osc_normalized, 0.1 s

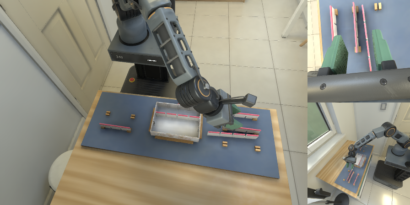R 499 478 141, -9 72 -69, 99 11 -2, 40. Base. Camera 809 346 684, -50 -20 -84, -23 97 -9

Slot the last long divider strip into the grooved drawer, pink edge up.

[0.001, 0.026, 0.002, 0.000, -0.007, 0.013, 0.16, 0.000, 0.000, 0.000]
